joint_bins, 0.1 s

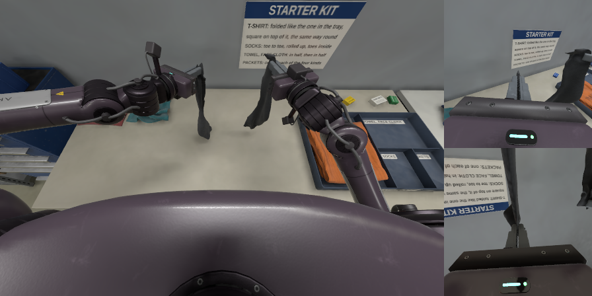R joints -2 38 -5 139 -15 -41 46, 534 -156 431, 95 30 -10, -30 95 0, 2. L joints 109 65 -123 131 2 -32 -85, 552 82 403, 83 -50 -25, -52 -86 1, 3. Torso joints 843. Base. Head 0 63. Camera 118 0 714, 45 0 -89, 0 -100 0

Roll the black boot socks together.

128 128 128 128 128 128 128 0 128 129 129 125 131 134 126 4 128 128 128 128 128 128
